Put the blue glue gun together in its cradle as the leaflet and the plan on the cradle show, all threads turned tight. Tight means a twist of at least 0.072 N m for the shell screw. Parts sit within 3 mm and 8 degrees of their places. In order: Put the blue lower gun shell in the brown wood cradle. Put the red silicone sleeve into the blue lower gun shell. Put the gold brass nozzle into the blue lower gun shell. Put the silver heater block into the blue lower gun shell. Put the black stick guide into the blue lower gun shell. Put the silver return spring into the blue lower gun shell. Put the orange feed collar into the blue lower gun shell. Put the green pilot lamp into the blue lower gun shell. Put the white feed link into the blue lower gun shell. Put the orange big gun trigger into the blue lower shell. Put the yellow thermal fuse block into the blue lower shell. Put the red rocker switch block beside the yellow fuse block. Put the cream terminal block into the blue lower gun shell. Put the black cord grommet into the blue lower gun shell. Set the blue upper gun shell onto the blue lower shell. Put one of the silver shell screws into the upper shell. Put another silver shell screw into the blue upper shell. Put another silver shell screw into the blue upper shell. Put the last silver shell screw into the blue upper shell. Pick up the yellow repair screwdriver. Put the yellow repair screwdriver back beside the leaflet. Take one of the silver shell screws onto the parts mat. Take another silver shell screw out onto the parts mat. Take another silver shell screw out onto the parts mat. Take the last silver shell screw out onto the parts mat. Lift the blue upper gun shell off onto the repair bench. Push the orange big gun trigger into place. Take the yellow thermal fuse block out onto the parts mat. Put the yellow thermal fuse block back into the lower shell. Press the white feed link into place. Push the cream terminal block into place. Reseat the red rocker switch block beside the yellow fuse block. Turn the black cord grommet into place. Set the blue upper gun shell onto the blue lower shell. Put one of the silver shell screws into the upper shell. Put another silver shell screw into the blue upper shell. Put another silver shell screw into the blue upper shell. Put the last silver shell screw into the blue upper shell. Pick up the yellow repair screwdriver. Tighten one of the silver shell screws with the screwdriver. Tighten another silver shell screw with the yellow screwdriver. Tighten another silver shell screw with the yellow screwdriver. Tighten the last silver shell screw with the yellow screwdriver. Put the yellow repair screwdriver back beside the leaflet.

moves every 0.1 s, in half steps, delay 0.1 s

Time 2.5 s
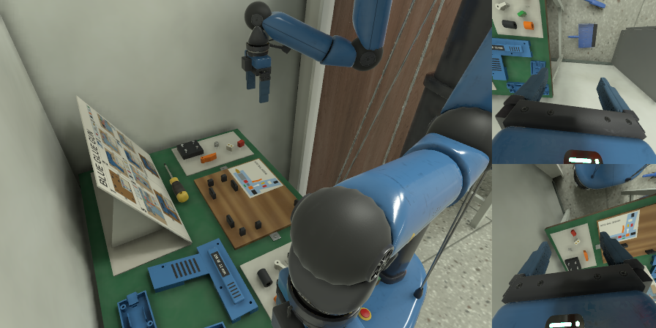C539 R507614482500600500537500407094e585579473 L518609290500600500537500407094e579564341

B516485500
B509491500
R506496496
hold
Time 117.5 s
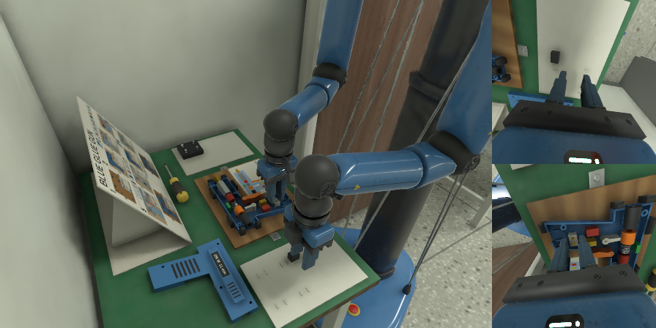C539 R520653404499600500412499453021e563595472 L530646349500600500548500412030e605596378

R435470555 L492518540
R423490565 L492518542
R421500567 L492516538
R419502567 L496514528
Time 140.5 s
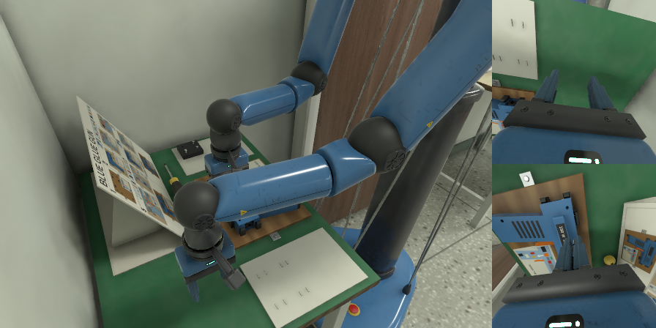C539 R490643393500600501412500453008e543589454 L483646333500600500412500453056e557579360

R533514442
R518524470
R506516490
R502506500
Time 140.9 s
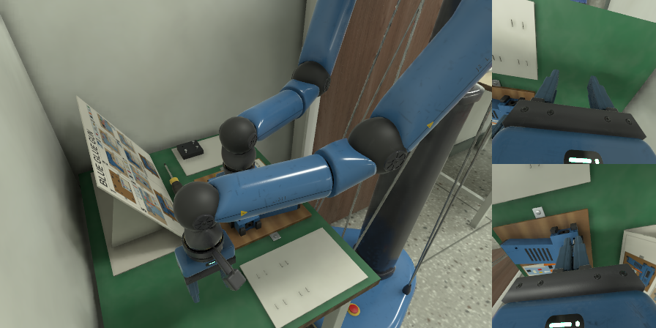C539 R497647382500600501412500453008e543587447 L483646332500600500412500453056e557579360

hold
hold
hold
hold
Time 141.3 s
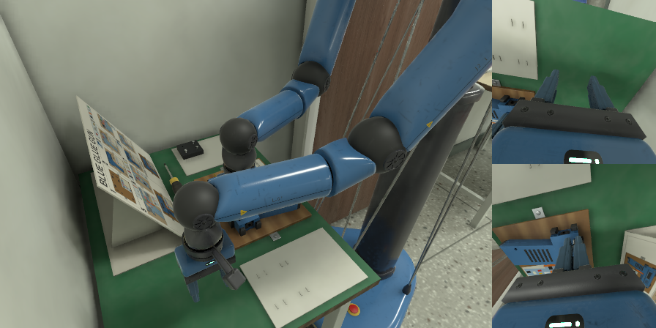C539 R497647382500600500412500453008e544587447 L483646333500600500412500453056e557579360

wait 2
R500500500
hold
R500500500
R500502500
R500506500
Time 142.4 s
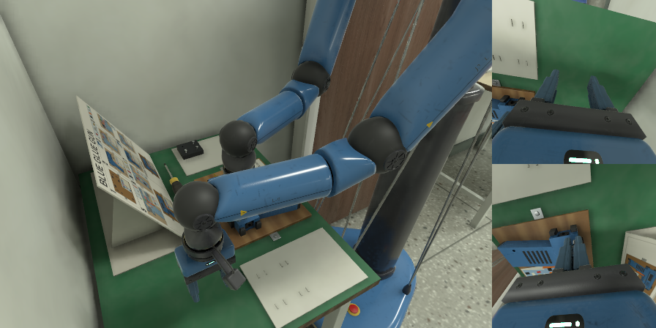C539 R496648382500600500412500453008e543587447 L483646332500600500412500453056e557579360

hold
R502506502
R502512502
R500512500
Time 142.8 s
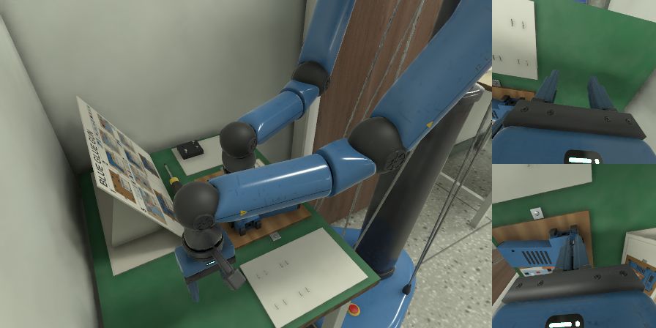C539 R497650382500600500412500452008e543587447 L483646332500600500412500453056e557579360

R500508498500500500510
R500504500500500500508
hold
hold
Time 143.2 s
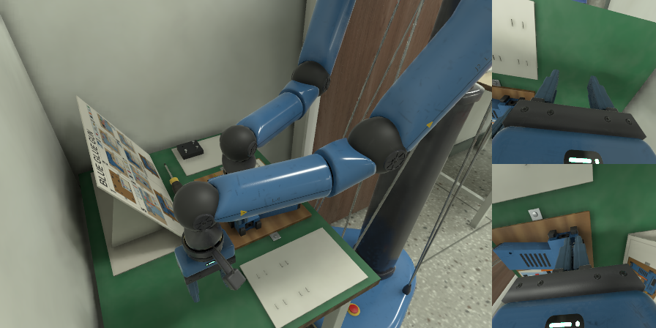C539 R497651382500600500412500452009e543587446 L483646332500600500412500453056e557579360

hold
hold
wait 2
R498476504500502500500
R492454514500504500503
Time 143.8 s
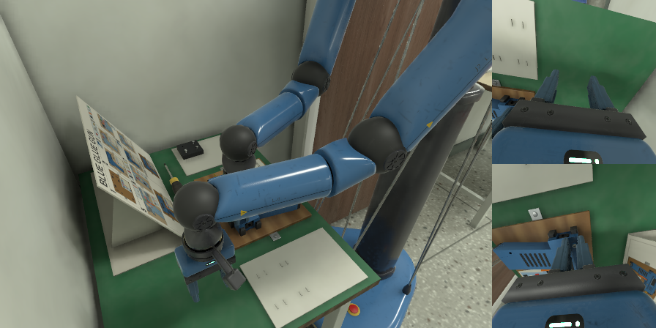C539 R497651382500600500412500453016e543587446 L483646332500600500412500453056e557579360

R476460544500512500500
R461476574500520500500
R451490590500524500500
R447498595500526500500
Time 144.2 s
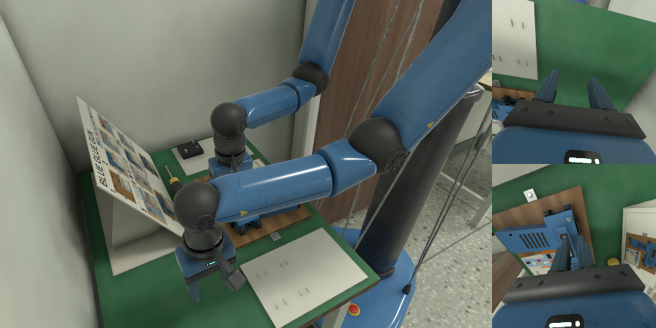C539 R490643394500600500407500463019e544589452 L483646332500600500412500453056e557579360

R449500594500526500500
R449500592500524500500
R449500592502524500500
R449498592502526500500
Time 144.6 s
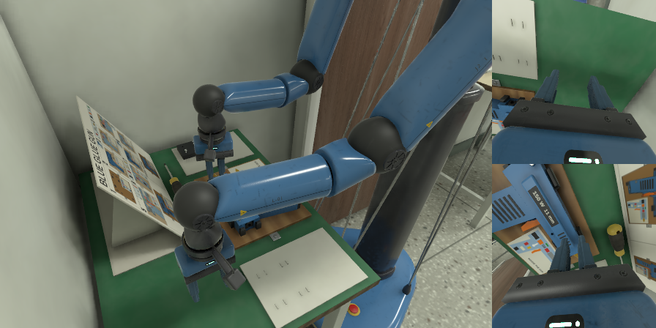C539 R478643415500600499402500482019e543591461 L483646333500600500412500453056e557579360

R449500592502526500500
R449500592502524502500
R449500592500524502500
R449500592500524500500
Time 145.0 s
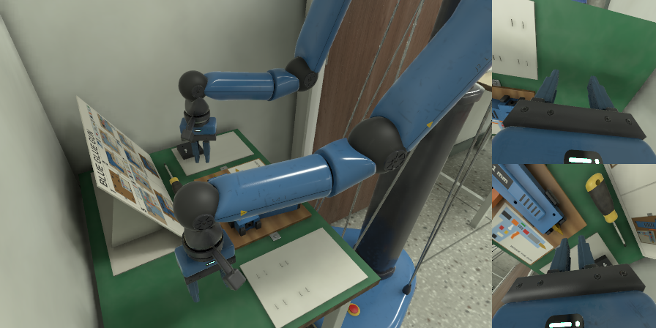C539 R466643435500600500400500501019e540591466 L483646332500600500412500453056e557579360

R449498592502526500500
R449500592502526502500
R451506588500524502500
R457512580500520500500
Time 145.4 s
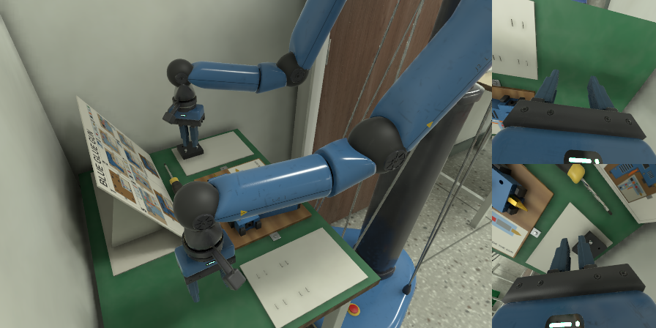C539 R455643456500600500402500521019e534590471 L483646332500600500412500453056e557579360

R472524552502514500500
R488532522
R498522506
hold
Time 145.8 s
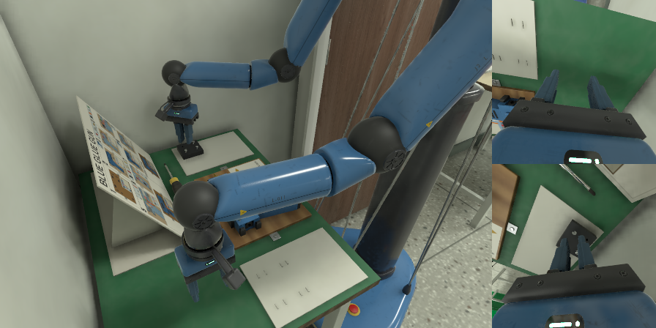C539 R450649466500600500404500529019e529588474 L483646333500600500412500453056e557579360

hold
hold
hold
hold
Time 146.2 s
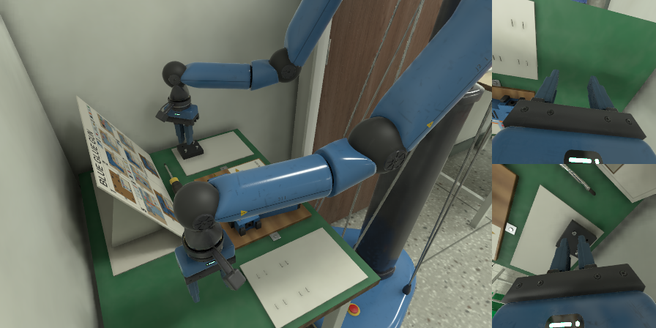C539 R450649466500600500404500529019e529588474 L483646332500600500412500453056e557579360

hold
R498516502500502500500
R498532502
R498534502
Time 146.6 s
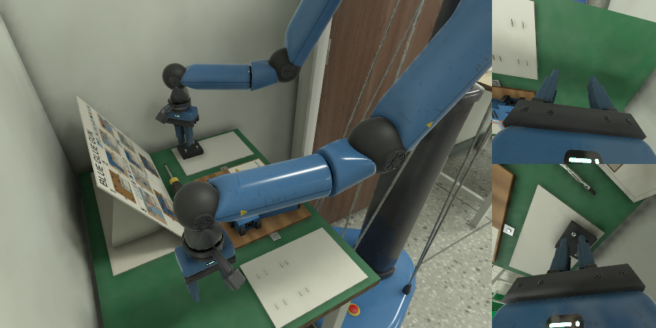C539 R449652466500600500405500530019e529588474 L483646332500600500412500453056e557579360

R498530500
R500518500
hold
hold
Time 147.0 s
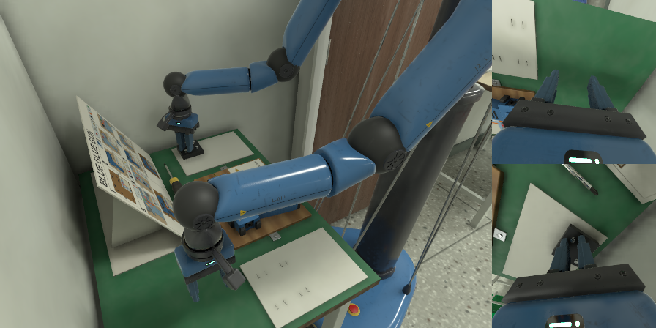C539 R449657466500600500405500530019e528587474 L483646333500600500412500453056e557579360

R500498500500500500481
hold
R500500500
hold
hold
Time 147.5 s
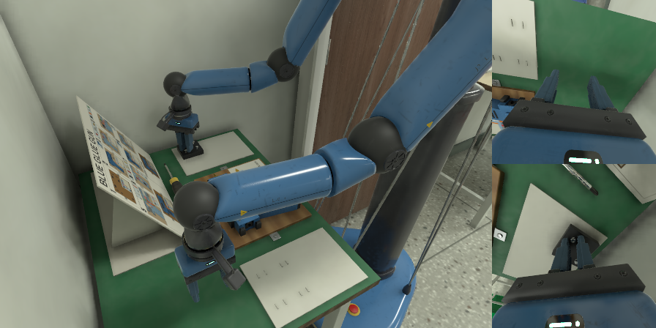C539 R449657466500600500405500530010e528587474 L483646333500600500412500453056e557579360

hold
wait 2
R500476500
R502452498
R510438484500494500500
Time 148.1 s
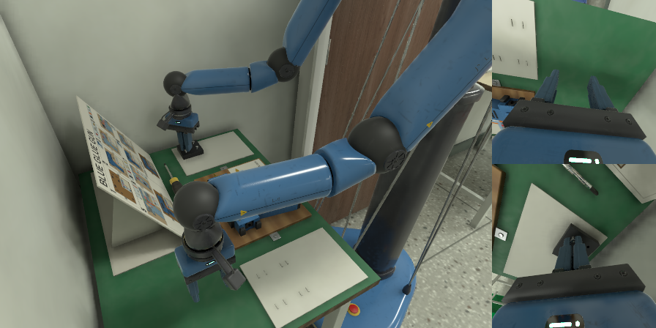C539 R449655466500600500405500530008e528587474 L483646333500600500412500453056e557579360

R522436466500488500500
R535458442500480500500
R547486424500474498500
R551498414500470498500
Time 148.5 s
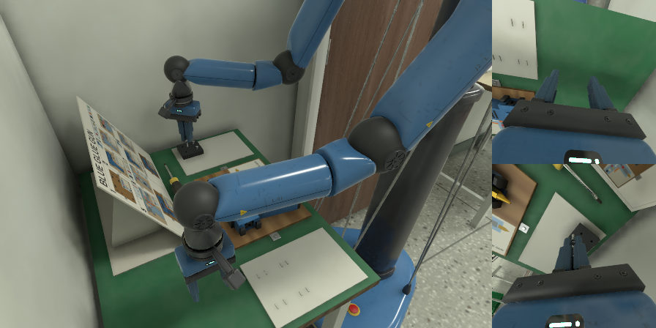C539 R454643459499600500402499521008e533589472 L483646333500600500412500453056e557579360

R551500414498470500500
R551502414498470500500
R551500416500470500500
R549500418500470498500
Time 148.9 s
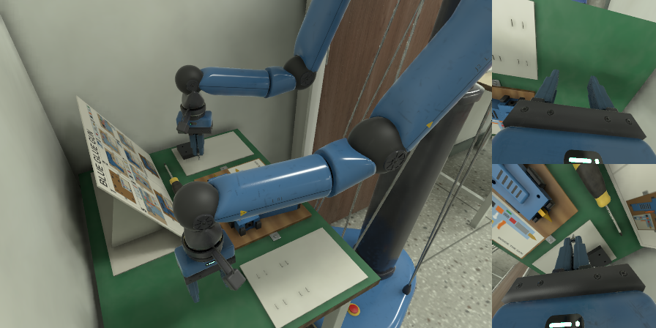C539 R465643439499600500400499498008e540591468 L483646332500600500412500453056e557579360

R545504424498474498500
R532514448498482500500
R516524474500490500500
R506518490
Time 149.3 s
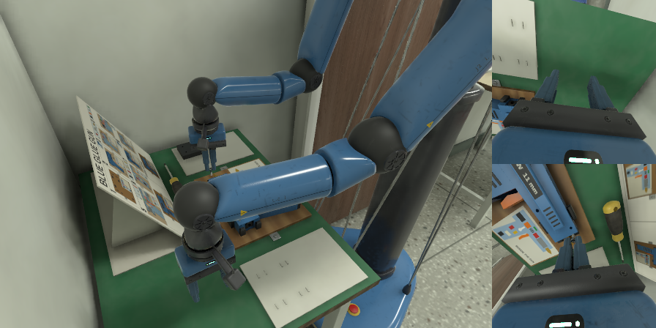C539 R475644424500600500402500479008e543592465 L483646332500600500412500453056e557579360

hold
hold
hold
hold
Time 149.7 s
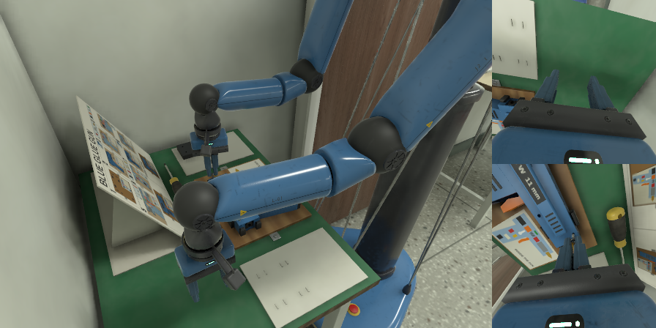C539 R476647423500600500403500477008e544592464 L483646333500600500412500453056e557579360

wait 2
R500500500
R498502498
hold
R500500500
R502502500
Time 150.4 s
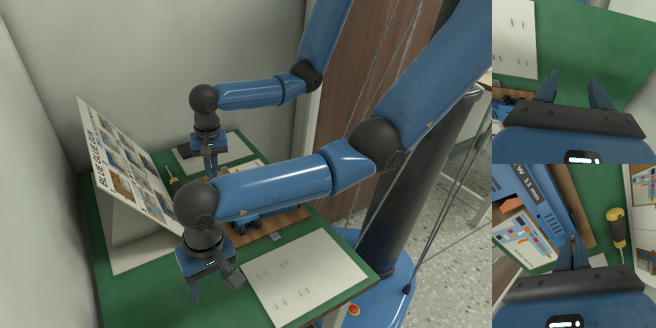C539 R475647422500600500403500477008e543592464 L483646333500600500412500453056e557579360

R502504500
R500506500
R500506500
hold
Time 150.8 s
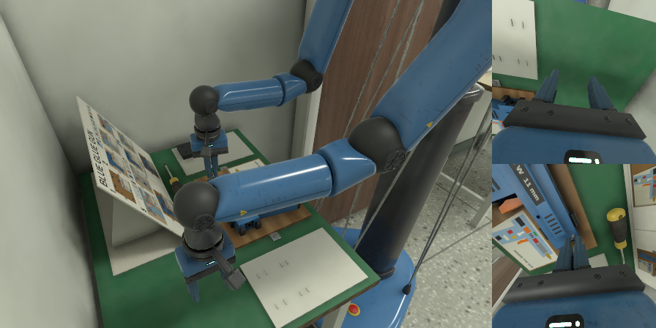C539 R475648422500600500403500477008e543592464 L483646332500600500412500453056e557579360

hold
hold
R500504502
R500510502
R500512500
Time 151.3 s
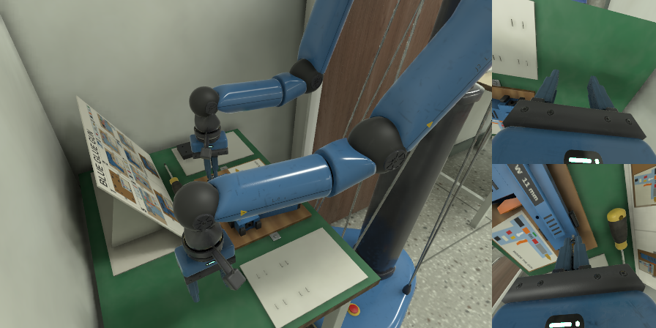C539 R475649422500600500403500477008e543592464 L483646332500600500412500453056e557579360

R500510500498500500510
R500506500498500500508
R502502500500500500500
hold
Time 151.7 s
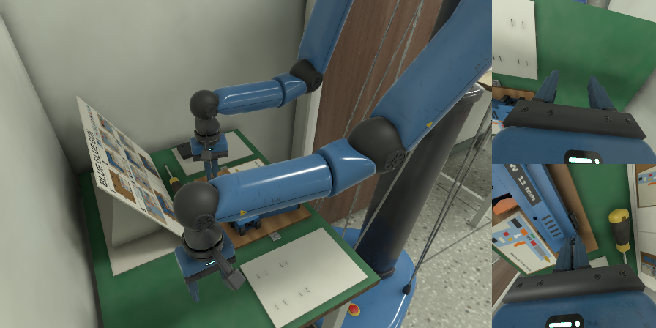C539 R475651422500600500403500477008e543592464 L483646332500600500412500453056e557579360

R502500500
hold
hold
hold
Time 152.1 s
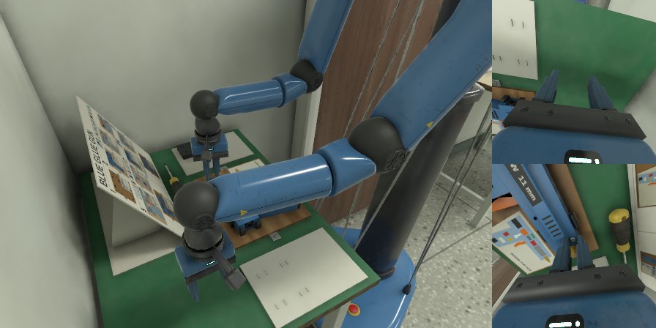C539 R475651422500600500403500477016e543592464 L483646332500600500412500453056e557579360

hold
R498476504500498500500
R496456514500492500503
R484460546500478500500
R473476580500462500500
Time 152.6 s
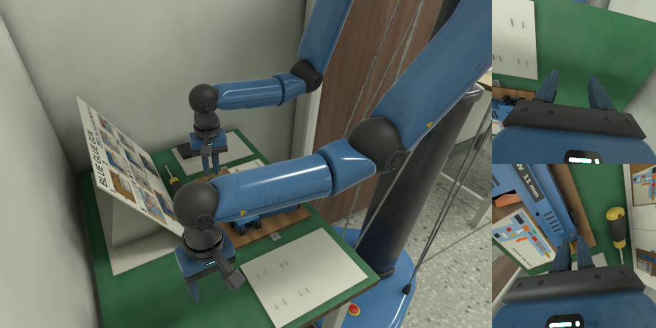C539 R475646424500600500403500475016e543592465 L483646332500600500412500453056e557579360

R467490596500452500500
R467498600500450500500
R467500600502450500500
R467500598502450500500
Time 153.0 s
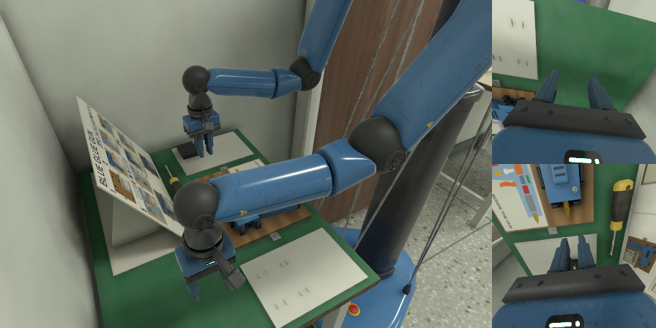C539 R468643443500600499417500444019e543592470 L483646333500600500412500453056e557579360

R467506594500452500500
R471512584500458502500
R483524556502472502500
R492532526502486500500
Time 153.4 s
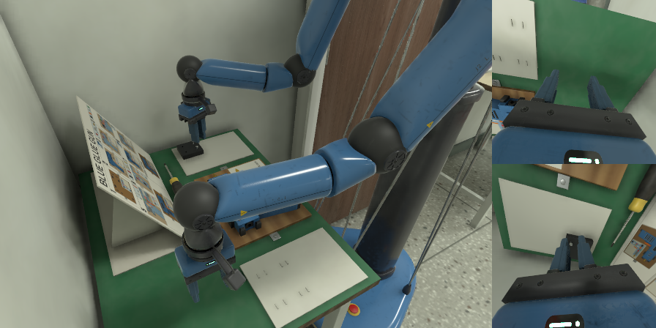C539 R461644464500600499442499419019e540592475 L483646332500600500412500453056e557579360

R498522506
hold
R500500498
hold
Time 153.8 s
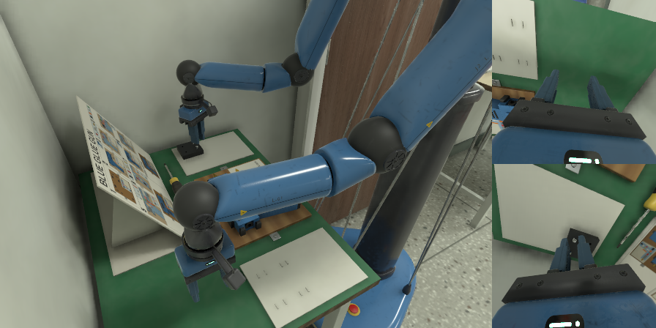C539 R460649467500600500447500415019e539591476 L483646333500600500412500453056e557579360

hold
hold
hold
R500516502
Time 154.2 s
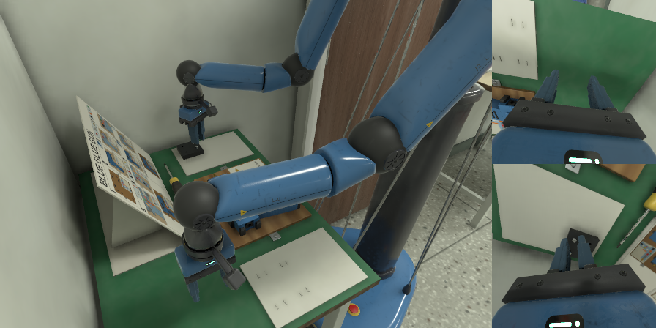C539 R460649467500600500447500415019e539591476 L483646333500600500412500453056e557579360

R498532502
R498536502
R500530502
R502518500
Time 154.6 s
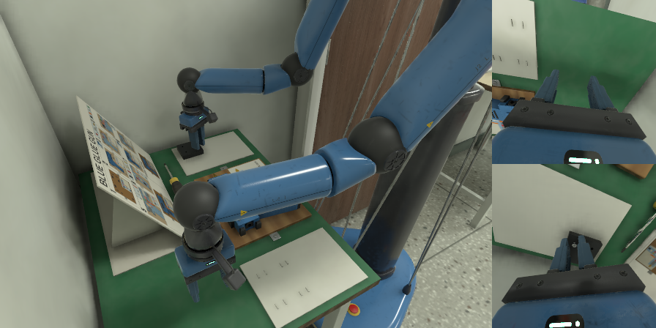C539 R459656468500600500447500415019e538591476 L483646332500600500412500453056e557579360

hold
hold
R500498500500498500481
hold
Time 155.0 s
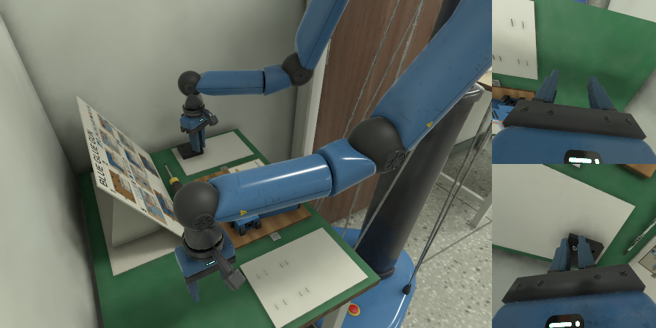C539 R459657468500600500447500415019e539591476 L483646333500600500412500453056e557579360

hold
hold
hold
hold
R500476500
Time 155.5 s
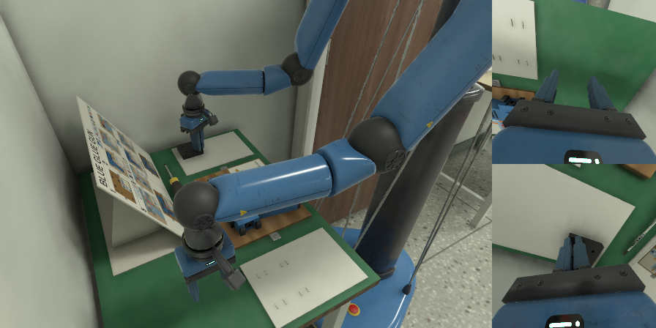C539 R459657468500600500448500415008e538591476 L483646333500600500412500453056e557579360

R502452498
R512438482500490500500
R524436462500480500500
R539458440500468500500
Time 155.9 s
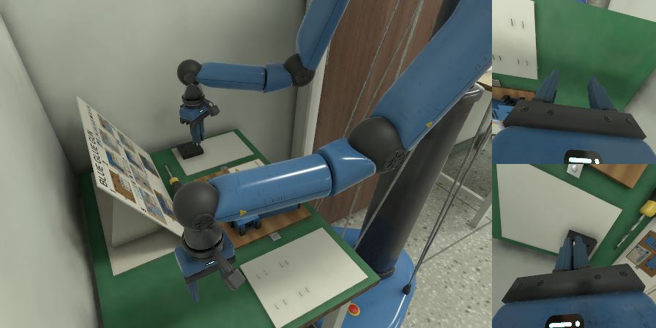C539 R461646465500600500452500412008e540592475 L483646333500600500412500453056e557579360

R551488422500456500500
R555500413500452500500
R555500411500452498500
R555500413500452498500
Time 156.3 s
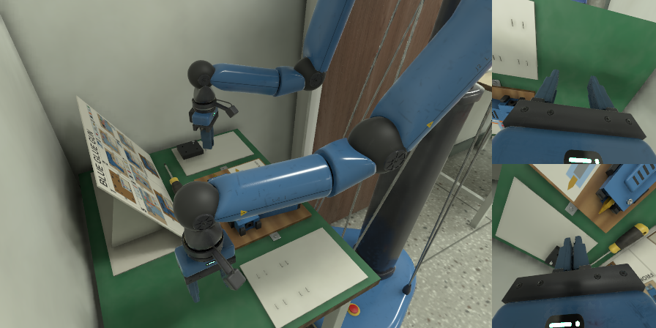C539 R472643448499600500483500401008e547593473 L483646332500600500412500453056e557579360

R555500413498452500500
R555502413498452500500
R555502413500454498500
R553500413500454498500
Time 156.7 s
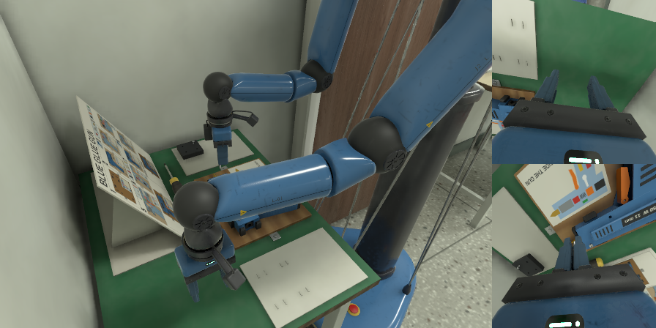C539 R485643428500600500520500402008e552594470 L483646333500600500412500453056e557579360

R547502422498456500500
R533514446498470500500
R518524472500486498500
R506518490500494500500
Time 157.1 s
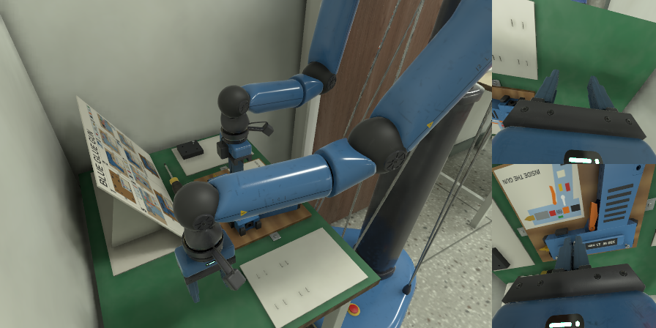C539 R494645414500600500546500411008e553594467 L483646332500600500412500453056e557579360

R502506498498498500500
hold
hold
hold
